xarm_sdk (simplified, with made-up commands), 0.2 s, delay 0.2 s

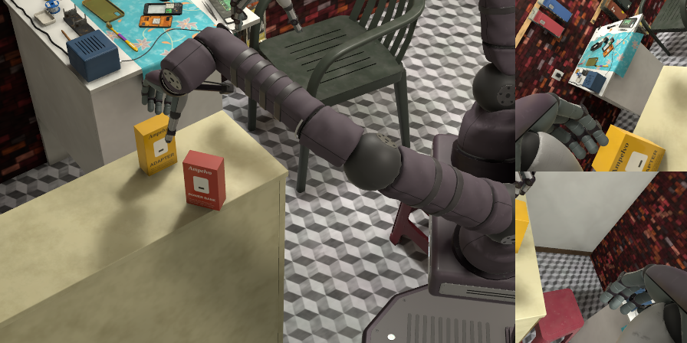R 583 -192 215, 0 0 -100, 100 0 0, 114, tips 15 -24 137, 21 109 141, 4 109 141, -13 110 136, -28 111 118. L 750 106 169, 24 8 -97, -34 94 -1, 70, tips 15 0 140, 21 -84 141, 4 -84 141, -12 -85 136, -27 -87 121. Camera 350 1376 1319, 12 -70 -70, -99 -15 -1
right.set_servo_cartesian([583.4, -192.3, 215.2, -179.9, 0.0, 90.1])
right.set_gripper_position(850)
right.move_thumb(15.1, -24.4, 137.4)
right.move_index(21.1, 109.2, 140.6)
right.move_middle(3.9, 109.5, 140.5)
right.move_ring(-12.6, 110.0, 135.9)
right.move_little(-28.1, 111.1, 118.2)
left.set_servo_cartesian([749.7, 106.4, 169.3, -179.5, 14.8, -159.7])
left.set_gripper_position(517)
left.move_thumb(15.0, 0.3, 139.7)
left.move_index(21.4, -84.1, 141.0)
left.move_middle(3.8, -84.3, 141.0)
left.move_ring(-12.5, -84.6, 136.0)
left.move_little(-27.4, -87.0, 120.8)

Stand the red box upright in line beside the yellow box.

right.set_servo_cartesian([583.4, -192.4, 214.9, -179.9, 0.0, 90.1])
left.set_servo_cartesian([688.8, 138.1, 162.7, -179.6, 15.0, -179.5])
left.set_gripper_position(520)
left.move_thumb(15.0, 0.5, 139.6)
left.move_index(21.3, -84.3, 141.0)
left.move_middle(3.9, -84.4, 140.9)
left.move_ring(-12.5, -84.8, 136.0)
left.move_little(-27.4, -87.2, 120.8)
